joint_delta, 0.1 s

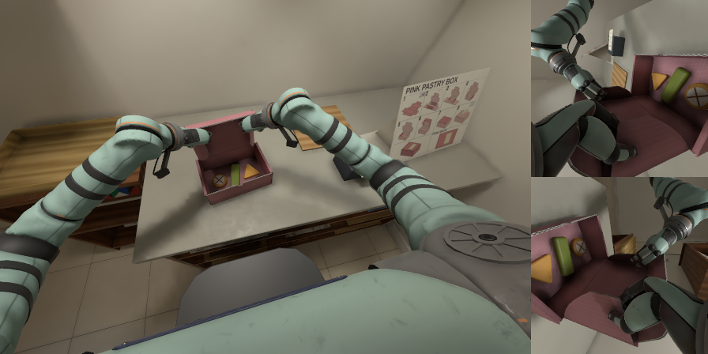R joints 44 38 -32 110 68 -74 -23, 539 -89 994, 66 -5 -75, 8 100 0, 0, tips 15 36 102, 18 46 104, 3 45 103. L joints 47 40 -39 114 64 -72 -13, 522 69 993, 65 7 -76, -10 100 0, 13, tips 13 -18 105, 18 -43 106, 3 -45 105. Torso joints 283. Base. Head -14 53. Camera 108 -18 1397, 51 -15 -85, -25 -97 2

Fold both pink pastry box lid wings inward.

R501500499499502499499500t496520490i498478487m500497498 L501500499498502501497488t503470488i498515491m501507497 B500500500
